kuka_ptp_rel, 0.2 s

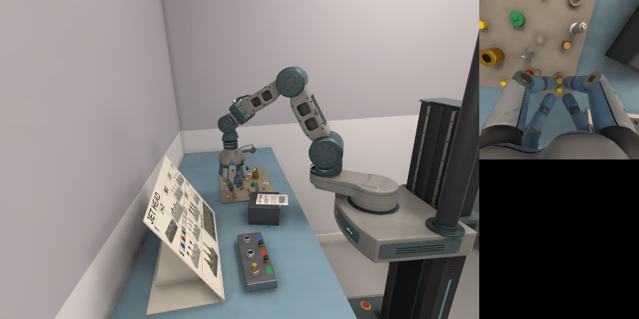R joints 39 -15 20 108 0 52 -83, 526 -257 77, 0 0 -100, 52 85 0, 24, tips 0 -22 157, 22 0 158, 0 22 158, -22 0 157. Torso joints 593. Base. Camera 521 764 568, -2 -94 -35, -100 5 -6

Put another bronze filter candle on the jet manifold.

PTP_REL {A1 0.00, A2 -0.02, A3 2.49, A4 1.20, A5 0.01, A6 -3.69, A7 0.01}
